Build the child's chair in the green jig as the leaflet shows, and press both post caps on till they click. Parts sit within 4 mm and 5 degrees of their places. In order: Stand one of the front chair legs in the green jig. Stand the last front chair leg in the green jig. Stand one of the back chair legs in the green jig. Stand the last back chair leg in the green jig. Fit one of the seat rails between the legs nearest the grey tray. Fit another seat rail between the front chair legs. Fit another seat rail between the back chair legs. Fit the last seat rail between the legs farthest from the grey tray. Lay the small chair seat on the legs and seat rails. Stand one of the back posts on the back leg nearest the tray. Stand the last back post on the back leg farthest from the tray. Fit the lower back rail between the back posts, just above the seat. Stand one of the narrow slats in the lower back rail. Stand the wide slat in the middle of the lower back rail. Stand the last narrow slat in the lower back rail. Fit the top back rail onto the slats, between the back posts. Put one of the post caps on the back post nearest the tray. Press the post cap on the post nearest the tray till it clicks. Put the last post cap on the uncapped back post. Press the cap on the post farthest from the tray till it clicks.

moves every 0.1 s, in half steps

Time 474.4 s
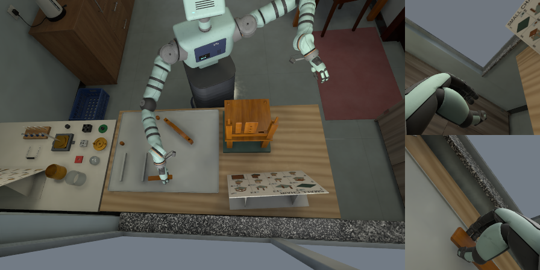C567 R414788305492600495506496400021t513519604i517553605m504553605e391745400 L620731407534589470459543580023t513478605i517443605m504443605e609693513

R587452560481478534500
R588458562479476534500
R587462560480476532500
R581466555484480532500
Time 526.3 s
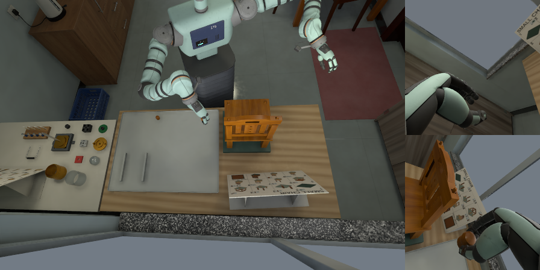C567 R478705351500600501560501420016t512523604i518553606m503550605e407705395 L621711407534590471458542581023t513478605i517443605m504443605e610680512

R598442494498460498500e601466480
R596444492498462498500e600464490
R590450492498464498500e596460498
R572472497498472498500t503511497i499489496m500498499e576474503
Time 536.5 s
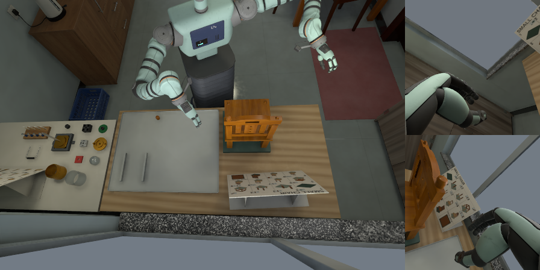C567 R463704350507600502547498412043t513512605i517567606m503567605e397705398 L621711407534590471458542581023t513478605i517443605m504443605e610680512

R400548502502536504500e430524537
R400550502502536504500e430522543
R402552502502534502500e432520547
R404552504502534502500e438518549
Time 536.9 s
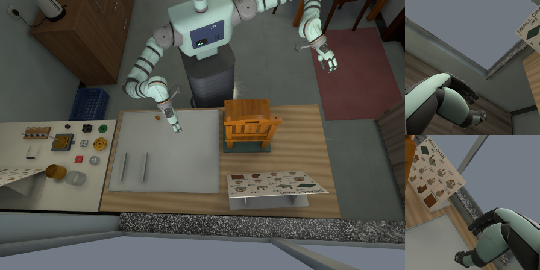C567 R442716350506600501521499402043t513511605i517567606m503567605e381710408 L621711407534590471458542581023t513478605i517443605m504443605e610680512

R406556504502534502500e444518548
R408556504502534502500e450518550
R408558502502534504500e454516550
R410560502500532504500e460518550
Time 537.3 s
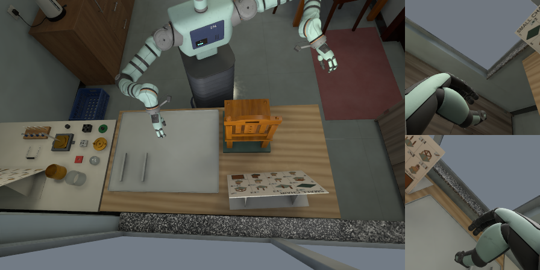C567 R421729350505600501495501400043t513511605i517567606m503567605e368714419 L620711407534590471458542581023t513478605i517443605m504443605e610680512

R412564504500532502500e468522547
R414562504500532502500e474522545
R420562503502530502500
R426562503502526504500
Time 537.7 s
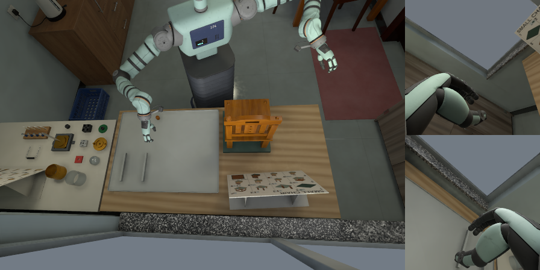C567 R402743350504600500472501404043t513511605i517567606m503567605e362719430 L620711407534590471458542581023t513478605i517443605m504443605e610680512

R438554503500522504500
R452542502500518502500
R466528503500514500500
R476518503500508502500
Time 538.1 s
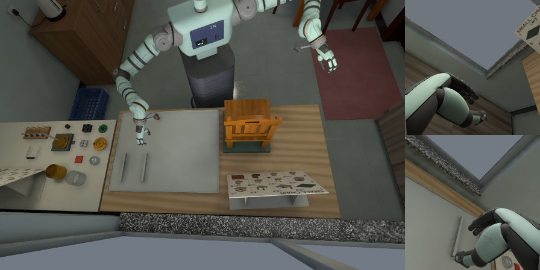C567 R391754351503600500458502409043t513511605i517567606m503567605e360722435 L620711407534590471458542581023t513478605i517443605m504443605e610680512

R488508503498504502500
R496500502
R500496502500500500500
hold
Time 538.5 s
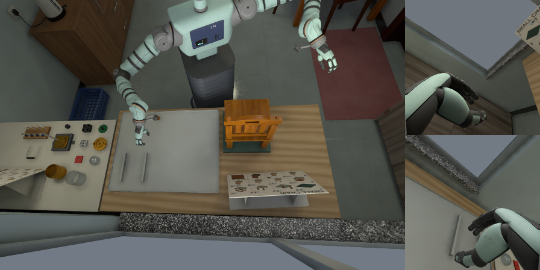C567 R389755351503600500457501410043t513511605i517567606m503567605e360723436 L620711407534590471458542581023t513478605i517443605m504443605e610680512

hold
B501505497
B502515492
B503526486
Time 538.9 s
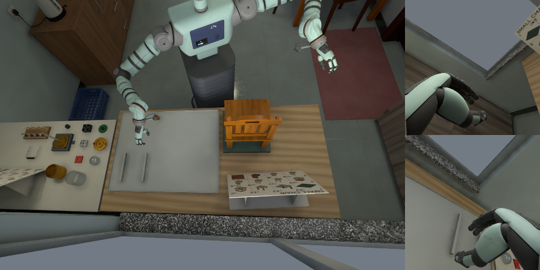C567 R389756352503600500456501410043t513511605i517567606m503567605e362723437 L621710405534589471460542581023t513478605i517443605m504443605e614680511

B505535480
B507544475
B508551471
B509557468
